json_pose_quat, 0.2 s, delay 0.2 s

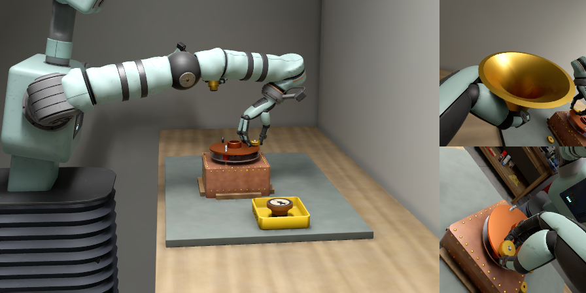R 571 -119 978, 0 0 -100, -98 -18 0, 17, tips 10 24 104, 20 56 105, 4 53 105. L 499 305 1078, 0 -95 -31, -100 0 0, 28, tips 13 -19 104, 20 -58 105, 5 -60 106. Base. Camera 349 -1661 1363, 8 97 -25, 100 -9 -1
{"right": {"position": [0.571, -0.119, 0.978], "rotation": [0.001, 0.768, -0.641, 0.002], "gripper": 0.017, "thumb": [0.010, 0.024, 0.104], "index": [0.020, 0.056, 0.105], "middle": [0.004, 0.053, 0.105]}, "left": {"position": [0.499, 0.305, 1.078], "rotation": [0.415, 0.572, -0.572, 0.417], "gripper": 0.028, "thumb": [0.013, -0.019, 0.104], "index": [0.020, -0.058, 0.105], "middle": [0.005, -0.060, 0.106]}, "base": [0.000, 0.000, 0.000]}

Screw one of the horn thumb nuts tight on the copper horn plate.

{"right": {"position": [0.571, -0.125, 0.977], "rotation": [0.001, 0.518, -0.855, 0.002], "gripper": 0.003, "thumb": [0.016, 0.038, 0.100], "index": [0.019, 0.051, 0.104], "middle": [0.005, 0.050, 0.104]}, "left": {"position": [0.499, 0.304, 1.078], "rotation": [0.414, 0.572, -0.572, 0.417], "gripper": 0.013, "thumb": [0.015, -0.031, 0.102], "index": [0.019, -0.052, 0.104], "middle": [0.005, -0.053, 0.104]}}
